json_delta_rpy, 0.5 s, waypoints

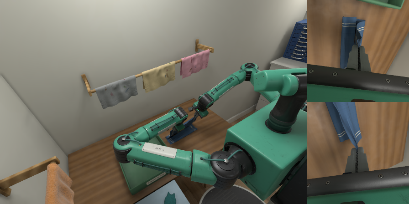R 532 -36 931, 40 0 -92, 92 -2 40, 2. L 520 168 931, 38 -2 -93, 93 -2 38, 2. Base. Camera -103 559 1730, 74 -32 -60, -48 -87 -13

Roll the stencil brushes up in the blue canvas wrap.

{"right": {"position": {"x": 23.9, "y": -0.4, "z": 16.6}, "rotation": {"roll": -0.1, "pitch": -3.1, "yaw": 0.0}, "grip": 0.03}, "left": {"position": {"x": 30.3, "y": -0.2, "z": 17.4}, "rotation": {"roll": 0.0, "pitch": -4.6, "yaw": 0.0}, "grip": 0.03}}
